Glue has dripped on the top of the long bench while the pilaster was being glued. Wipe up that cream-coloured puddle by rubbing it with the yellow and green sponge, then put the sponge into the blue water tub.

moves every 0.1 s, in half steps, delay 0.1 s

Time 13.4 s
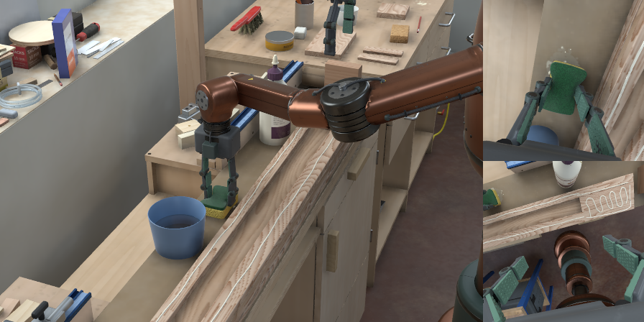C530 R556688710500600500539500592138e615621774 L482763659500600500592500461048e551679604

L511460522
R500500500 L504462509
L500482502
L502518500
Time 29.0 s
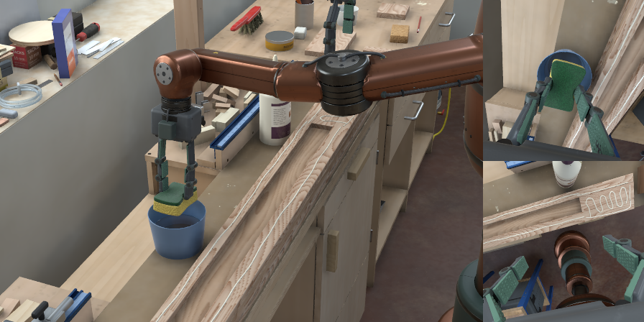C530 R556688710500600500539500592138e615621775 L460734621495599487592500461048e547661597

hold
hold
hold
hold
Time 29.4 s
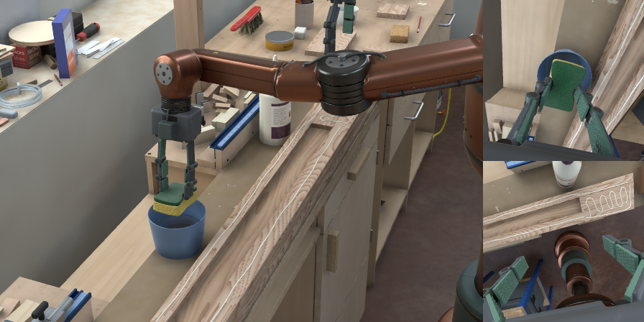C530 R556688710500600500539500592138e615621775 L460734621495599487592500461048e547661597

hold
hold
hold
hold
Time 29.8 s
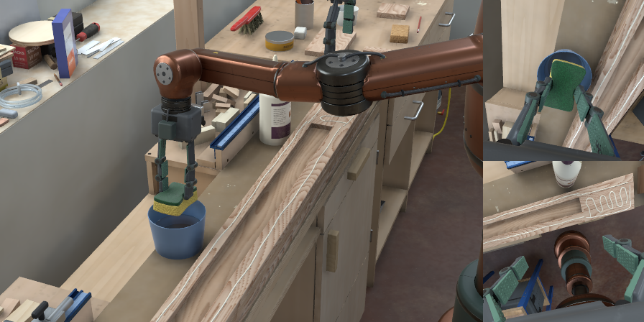C530 R556688710500600500539500592138e615621775 L460734621495599487592500461048e547661597

hold
hold
hold
hold
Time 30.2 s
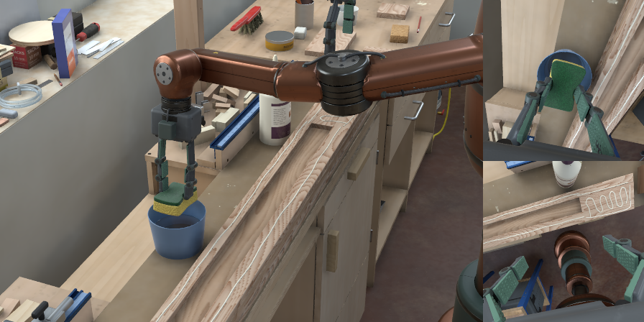C530 R556688710500600500539500592138e615621775 L460734621495599487592500461048e547661597

hold
hold
hold
hold
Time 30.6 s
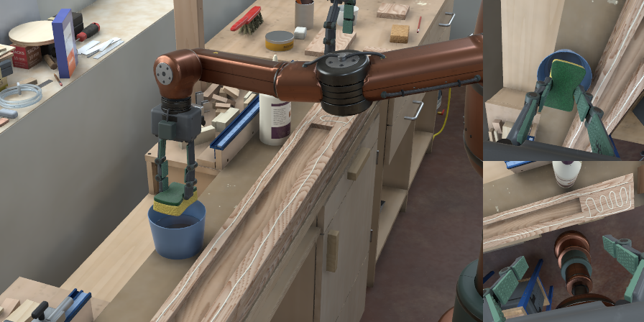C530 R556688710500600500539500592138e615621775 L460734621495599487592500461048e547661597

hold
hold
hold
hold
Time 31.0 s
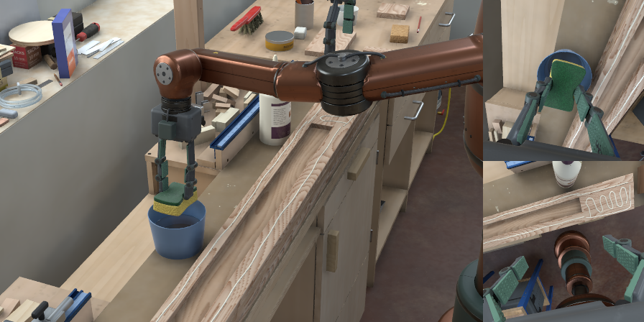C530 R556688710500600500539500592138e615621775 L460734621495599487592500461048e547661597

hold
hold
hold
hold
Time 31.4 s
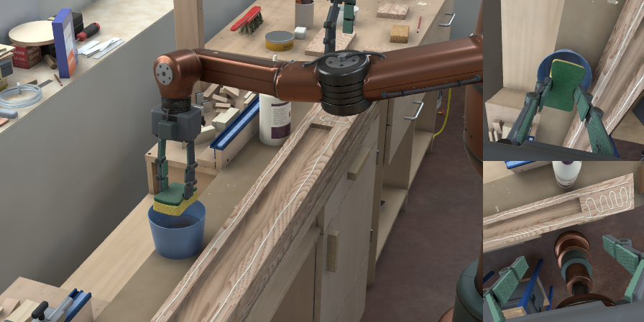C530 R556688710500600500539500592138e615621775 L460734621495599487592500461048e547661597

hold
hold
hold
hold
